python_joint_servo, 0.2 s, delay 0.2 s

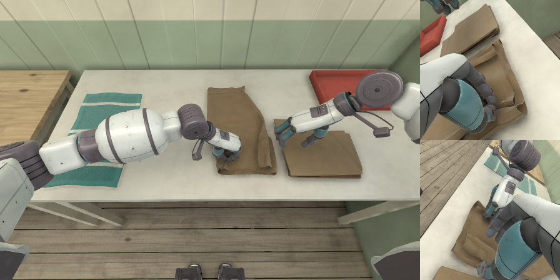R joints 44 75 -47 122 99 -59 -51, 460 -278 167, 0 -1 -100, 9 100 -1, 49, tips 21 23 153, 30 93 155, 6 93 154. L joints 58 36 -77 113 58 -55 -11, 477 -60 25, 0 2 -100, -15 99 2, 0, tips 22 -54 149, 30 -72 153, 6 -72 152. Torso joints 543. Base. Head 0 58. Camera 130 0 707, 53 0 -85, 0 -100 0
right.servo_j([0.769, 1.305, -0.818, 2.134, 1.722, -1.031, -0.885])
right.gripper.move(0.049)
right.move_thumb(0.021, 0.023, 0.153)
right.move_index(0.030, 0.093, 0.155)
right.move_middle(0.006, 0.093, 0.154)
left.servo_j([1.012, 0.629, -1.344, 1.965, 1.012, -0.952, -0.192])
left.gripper.move(0.000)
left.move_thumb(0.022, -0.054, 0.149)
left.move_index(0.030, -0.072, 0.153)
left.move_middle(0.006, -0.072, 0.152)
torso.move(0.543)
base.move(0.000, 0.000, 0.000)
head.move(-0.001, 1.011)

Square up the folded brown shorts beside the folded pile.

left.servo_j([1.013, 0.620, -1.344, 1.962, 1.008, -0.955, -0.187])
left.move_thumb(0.025, -0.073, 0.141)
left.move_index(0.030, -0.055, 0.147)
left.move_middle(0.006, -0.064, 0.150)
head.move(-0.001, 1.009)
